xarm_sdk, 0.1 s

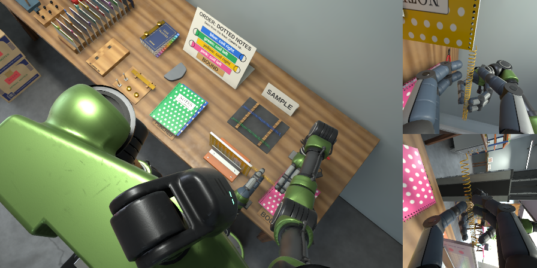R 395 -109 169, -96 -1 -28, -28 4 96, 8, tips 0 -14 145, 12 12 146, -12 12 146. L 385 -24 164, 99 -1 -14, 14 4 99, 28, tips 0 23 145, 12 -22 146, -12 -22 147. Base. Camera 46 -53 1336, 26 23 -94, 65 -76 -1
right.set_servo_cartesian([395.1, -109.3, 168.6, 106.2, -2.6, -90.0])
right.set_gripper_position(55)
right.move_thumb(0.0, -13.6, 145.3)
right.move_index(11.5, 11.6, 146.2)
right.move_middle(-11.5, 11.8, 145.7)
left.set_servo_cartesian([385.5, -24.0, 163.7, 98.2, 2.2, 89.6])
left.set_gripper_position(186)
left.move_thumb(0.0, 22.9, 145.4)
left.move_index(11.5, -21.9, 146.4)
left.move_middle(-11.5, -21.6, 146.6)
base.move(0.0, 0.0, 0.0)

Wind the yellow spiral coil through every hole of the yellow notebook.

right.set_servo_cartesian([395.0, -109.5, 168.4, 106.1, -2.7, -89.9])
right.set_gripper_position(0)
right.move_thumb(0.0, -8.1, 143.4)
right.move_index(11.5, 7.6, 144.9)
right.move_middle(-11.5, 7.5, 144.5)
left.set_servo_cartesian([382.9, -27.1, 165.2, 97.9, 1.3, 89.6])
left.set_gripper_position(96)
left.move_thumb(0.0, 12.9, 145.4)
left.move_index(11.5, -11.9, 146.4)
left.move_middle(-11.5, -16.6, 146.6)
base.move(-0.1, -0.1, 0.0)
